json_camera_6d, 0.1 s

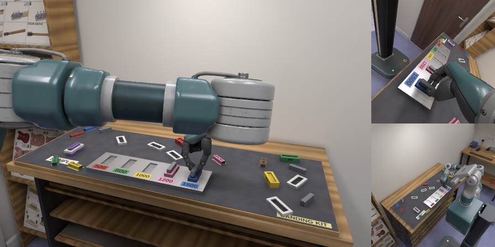R 27 121 796, -7 95 30, -97 -13 19, 8, tips 16 33 125, 24 57 125, 6 55 126, -10 42 58, -22 41 52. Base. Camera 456, 1 -93 -36
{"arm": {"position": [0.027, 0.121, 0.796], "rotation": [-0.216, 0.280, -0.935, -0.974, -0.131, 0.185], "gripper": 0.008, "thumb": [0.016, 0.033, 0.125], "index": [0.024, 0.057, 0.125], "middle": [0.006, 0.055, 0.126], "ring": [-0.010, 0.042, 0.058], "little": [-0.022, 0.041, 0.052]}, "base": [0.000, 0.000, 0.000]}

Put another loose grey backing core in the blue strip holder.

{"arm": {"position": [0.027, 0.124, 0.797], "rotation": [-0.210, 0.277, -0.938, -0.975, -0.129, 0.181], "gripper": 0.000, "thumb": [0.016, 0.043, 0.122], "index": [0.023, 0.053, 0.125], "middle": [0.006, 0.049, 0.123], "ring": [-0.010, 0.041, 0.057], "little": [-0.021, 0.040, 0.053]}, "base": [0.000, 0.000, 0.000]}
